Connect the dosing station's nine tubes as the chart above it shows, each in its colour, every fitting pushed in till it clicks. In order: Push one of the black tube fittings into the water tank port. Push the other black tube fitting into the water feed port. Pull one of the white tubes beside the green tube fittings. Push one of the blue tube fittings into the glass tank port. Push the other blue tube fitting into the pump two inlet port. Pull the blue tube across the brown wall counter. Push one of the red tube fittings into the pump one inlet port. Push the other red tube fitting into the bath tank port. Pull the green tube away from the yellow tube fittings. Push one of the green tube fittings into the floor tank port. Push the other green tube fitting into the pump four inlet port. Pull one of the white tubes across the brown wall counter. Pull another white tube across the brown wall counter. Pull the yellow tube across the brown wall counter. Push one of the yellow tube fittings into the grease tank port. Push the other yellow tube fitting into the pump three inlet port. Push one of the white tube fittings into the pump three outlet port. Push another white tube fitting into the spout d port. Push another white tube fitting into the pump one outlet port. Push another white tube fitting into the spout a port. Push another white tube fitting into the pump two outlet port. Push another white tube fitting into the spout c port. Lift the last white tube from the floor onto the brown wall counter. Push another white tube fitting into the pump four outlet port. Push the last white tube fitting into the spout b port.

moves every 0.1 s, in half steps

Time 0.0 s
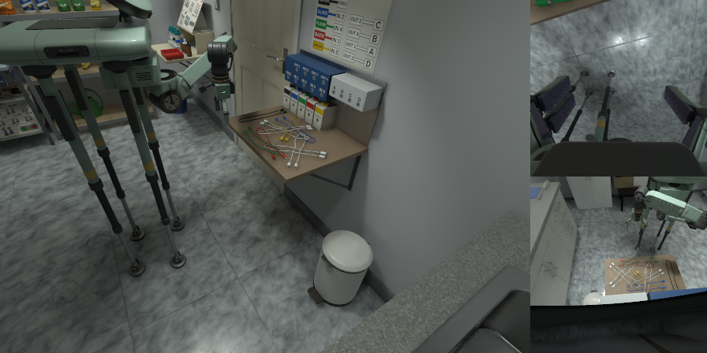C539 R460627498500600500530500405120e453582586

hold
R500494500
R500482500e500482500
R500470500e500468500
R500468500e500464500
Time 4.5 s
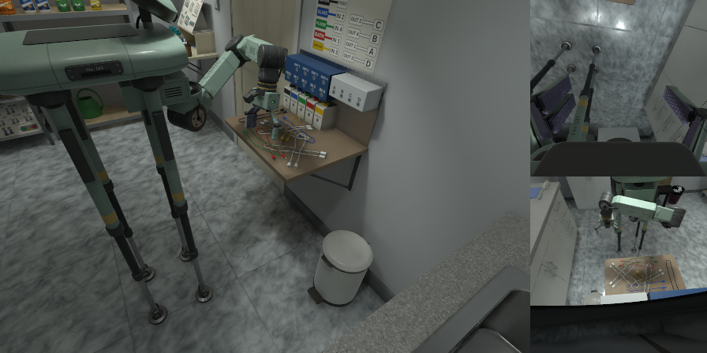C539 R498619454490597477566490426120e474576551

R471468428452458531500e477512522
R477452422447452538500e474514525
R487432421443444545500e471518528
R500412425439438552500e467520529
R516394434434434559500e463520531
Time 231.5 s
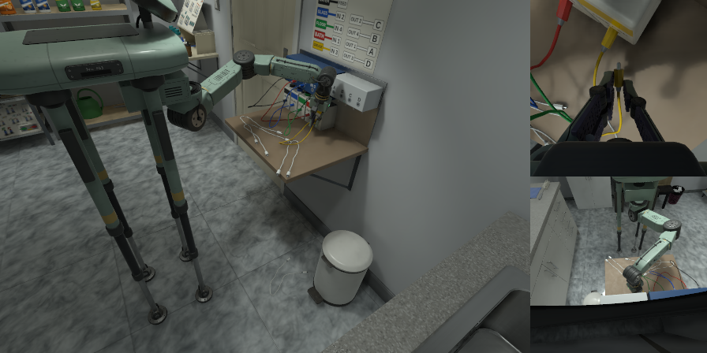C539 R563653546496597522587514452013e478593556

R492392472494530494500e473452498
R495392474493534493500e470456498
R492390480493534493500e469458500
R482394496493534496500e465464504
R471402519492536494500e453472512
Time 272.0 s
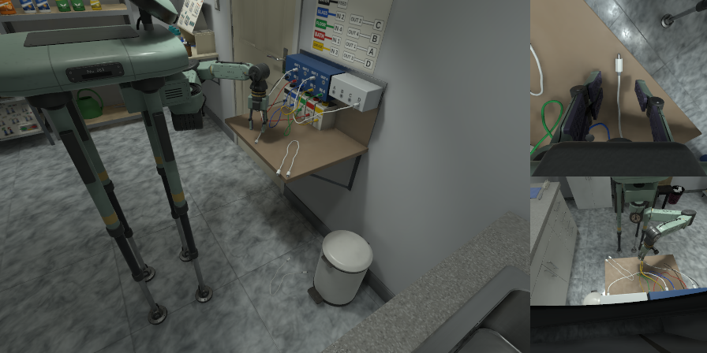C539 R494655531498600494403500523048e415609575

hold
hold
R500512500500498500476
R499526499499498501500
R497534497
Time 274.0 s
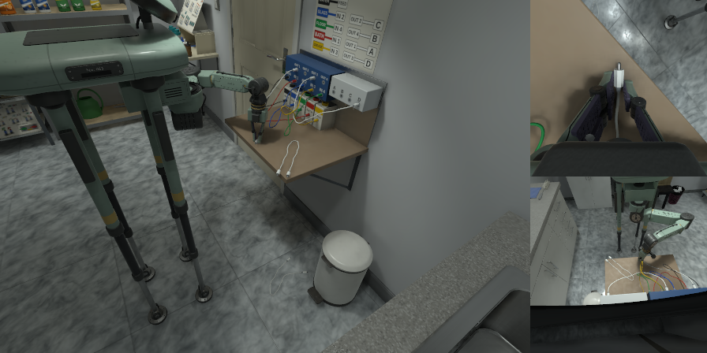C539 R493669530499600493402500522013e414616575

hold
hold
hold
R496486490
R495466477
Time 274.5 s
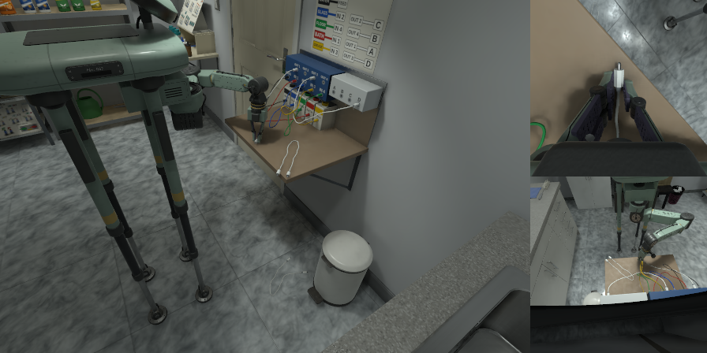C539 R493667529498600493402500522012e414616575

R492442463
R495424452500498500500e524450499
R508418451499492501500e538436496
R523422455499484501500
R539434468499468501500
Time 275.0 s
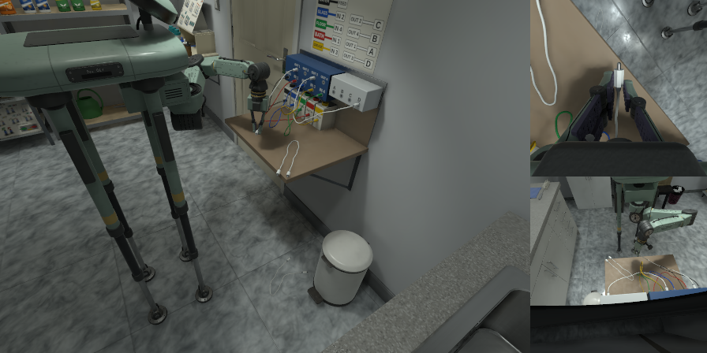C539 R495649517499600493401500514012e422603574

R547446477500456500500
R554454484500450500500
R557458487500448500500e541442482
R557460489499448499500e536444479
R557460492500450497500e543466484
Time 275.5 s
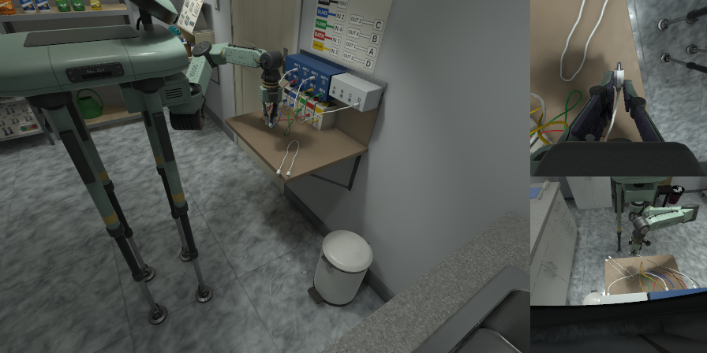C539 R509637514502600493405500469012e434588570

R558458496501450499500e548482489
R557460504501450499500e545482486
R556458509501450499500e545490489
R555456513501448499500e541488488
R553458520500448500500e531478483
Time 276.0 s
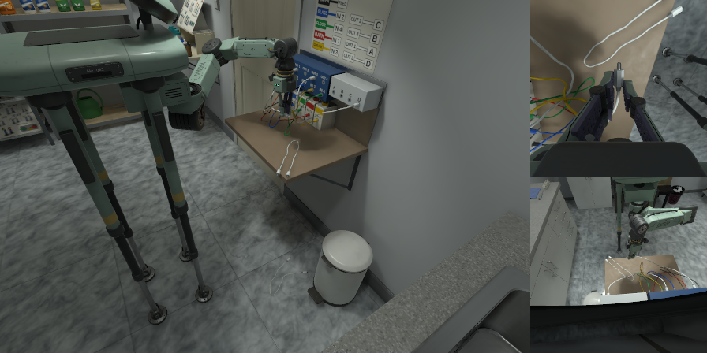C539 R524626515505600495429500430012e446584567

R551460526500450500500e528480483
R551458529501450499500e533492488
R549460530501450499500
R549462530501450499500
R548460532501448499500e530480479
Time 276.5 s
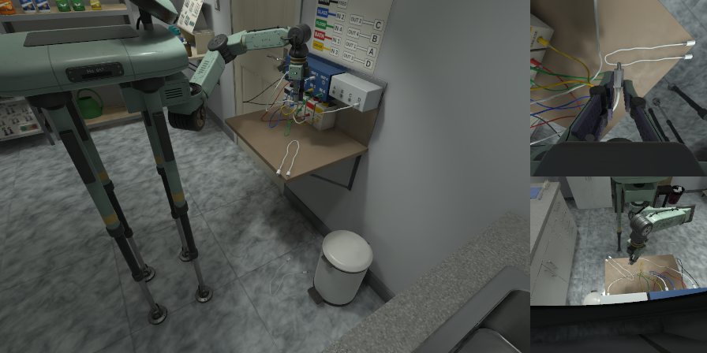C539 R537615523506600498467500406012e454579562

R548458532501448499500e538492482
R548462532500450500500
R552464533500450500500
R552466533503450500500
R552470533503450500500
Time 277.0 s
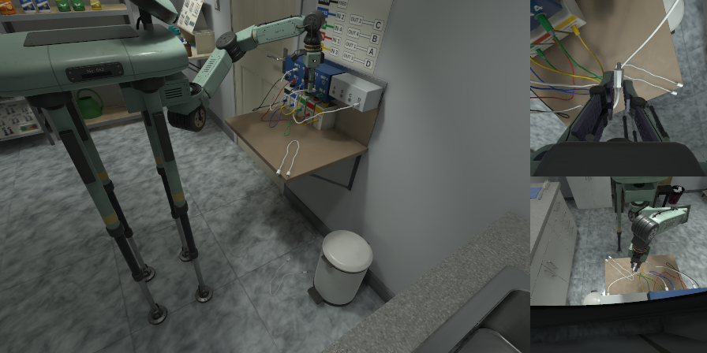C539 R550605531506600501512500401012e464576556

R553480535501450499500
R549506530501448499500e543514484
R542534526501452499500
R546550527501464499500
R553548529501478499500
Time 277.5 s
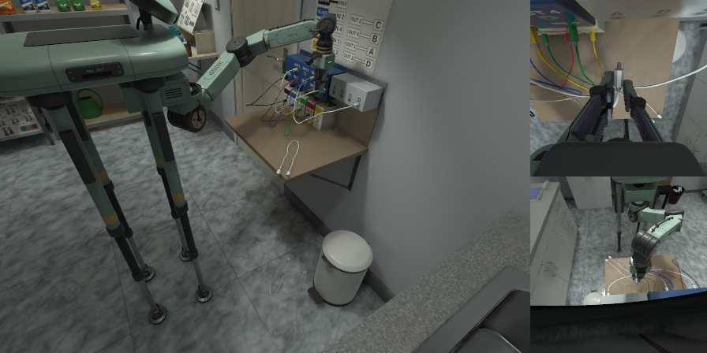C539 R562611539505600504550501414012e474578551

R551538526501490499500
R538524519
R521510510
R508502503
R501500501500500500500
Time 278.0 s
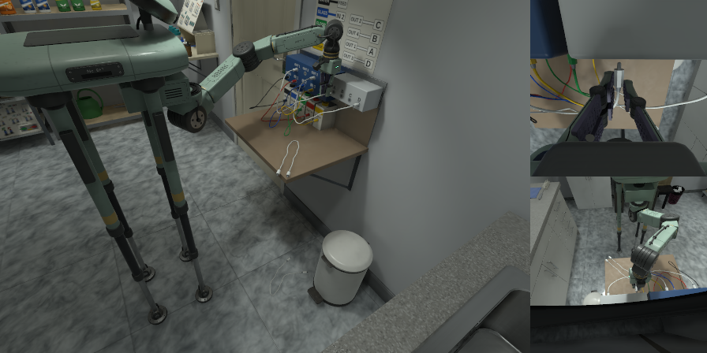C539 R569615542505600504552501415012e481582548

hold
hold
hold
hold
R504500504500498500500
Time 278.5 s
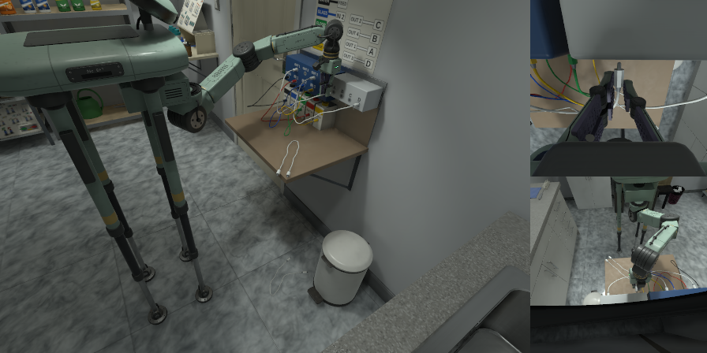C539 R569615543505600504553501415012e481582548

R511498509
R514498511500498500500
R514500509
R513500507
R514500509
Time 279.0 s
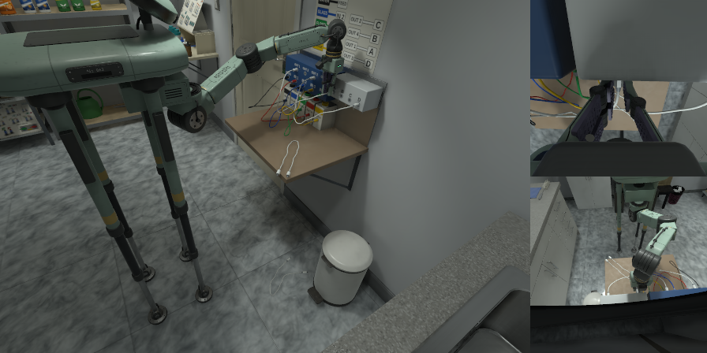C539 R572615545504600504554501416012e484583546

R515500510
R518500510e511496486
hold
hold
R508502506
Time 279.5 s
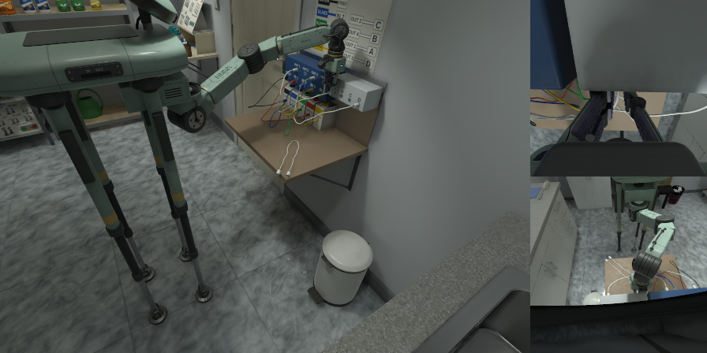C539 R574615546504600504554501416012e487583543

hold
R507502504
R501502501
R499502499
R497500497
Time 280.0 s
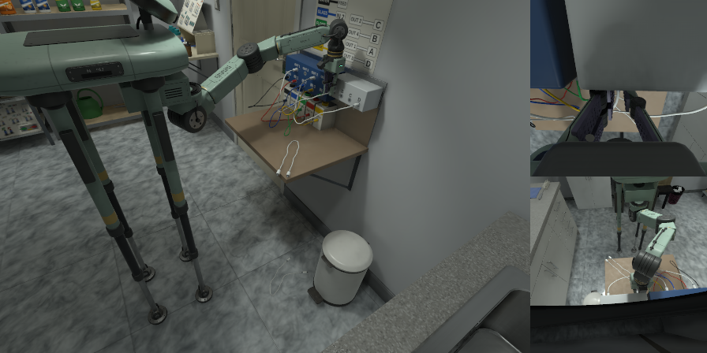C539 R574615546505600504554501416012e485583545

hold
hold
R499500499500500500515
R500500500500500500511
hold
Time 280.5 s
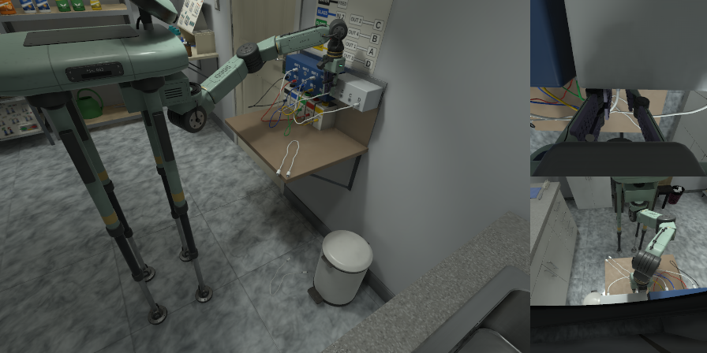C539 R574615546505600504554501416023e485583545

hold
hold
hold
R493482496
R486464489500502500524
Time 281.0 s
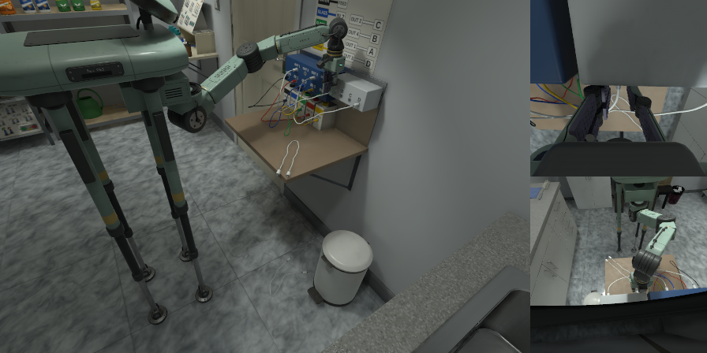C539 R573613545505600504554501416024e485582545

R476454476500510500500
R469460463499520501500
R462474450499538501500e469482514
R458484437500552500500e466486519
R453492429500562500500e466494522
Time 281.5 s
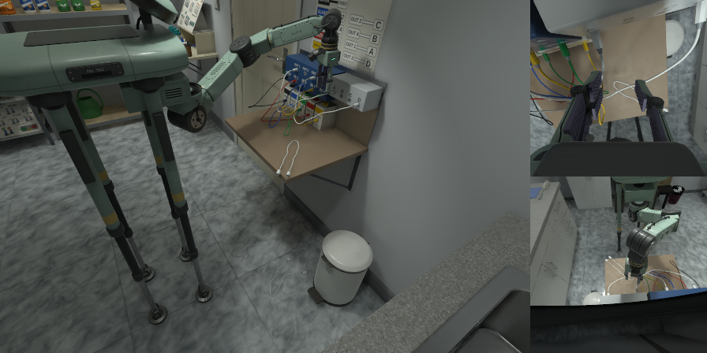C539 R564605533507600503526501403048e478577547

R453500429499564501500e474504522
R456512432499564501500e480510522
R457522433499564501500e486518522
R457532436499562501500e491528523
R458540437499562501500e494532523
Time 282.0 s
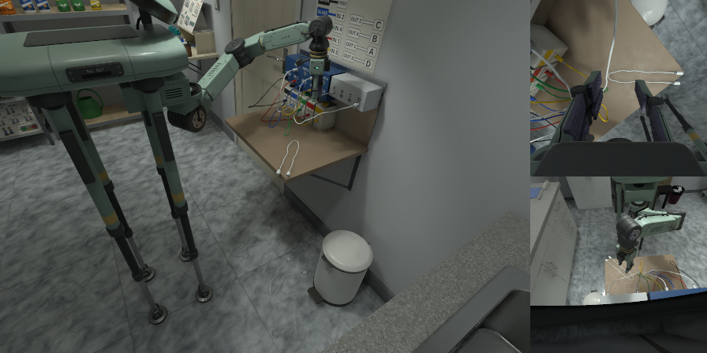C539 R553609517507600500475502403048e473580553

R461548440497564503500e497534520
R462550444497564503500
R462552444499564501500
R460552444499564501500
R460552444499562501500e510538510
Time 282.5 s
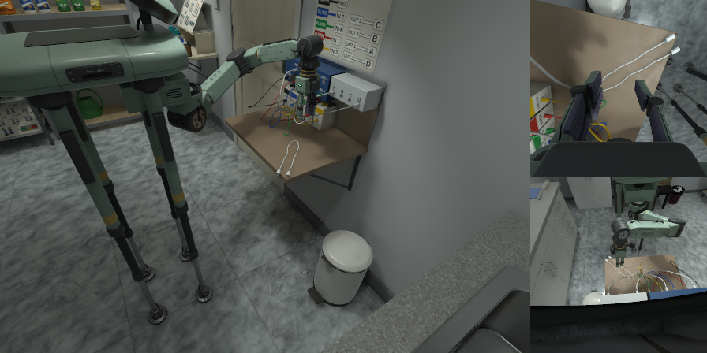C539 R542623501504600496422501437048e473591558

R461550446499562501500e500514506
R460550447499562501500e497504503
R457550447499562501500e506518503
R458550449499562501500e516534502
R458550449499562501500e521540499
